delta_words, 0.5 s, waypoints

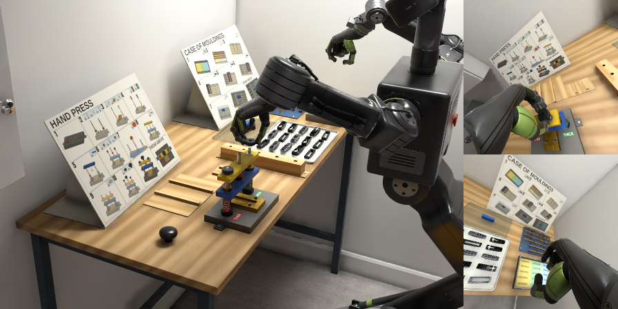R 377 595 1958, -1 100 0, -69 0 72, 15, tips 17 26 106, 17 68 108, 7 44 74, -10 40 66, -21 39 60. L 64 649 1447, -1 100 0, 98 1 -18, 22, tips 15 -28 124, 24 -65 125, 6 -65 125, -10 -42 56, -22 -42 51. Base. Camera 828, 1 43 90, 100 -2 0

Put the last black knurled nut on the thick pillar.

R near 1 tipaway 0 close 1t500500500i500500500m500500500r500500500l500500500 L left 2 down 4 near 1 tipaway 0 close 15t501484495i498509497m500507498r500500500l500500500 B500500500
